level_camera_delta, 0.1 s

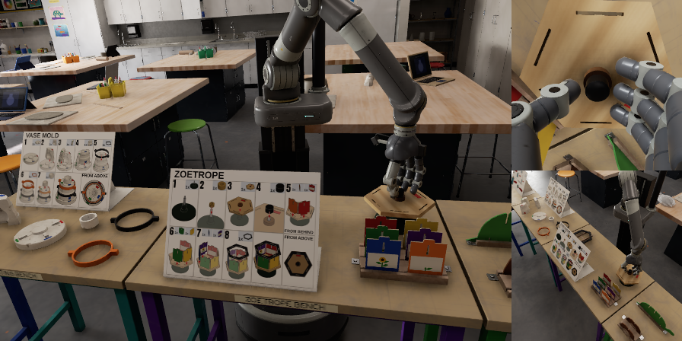R 407 545 1035, 0 100 0, 76 0 66, 37, tips 0 -31 176, 30 28 178, 0 29 178, -30 29 178. Base. Camera 673, -3 40 91, 100 7 0

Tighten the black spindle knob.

R500500500500448500501t500500500i500500500m500500500r500500500 B500500500
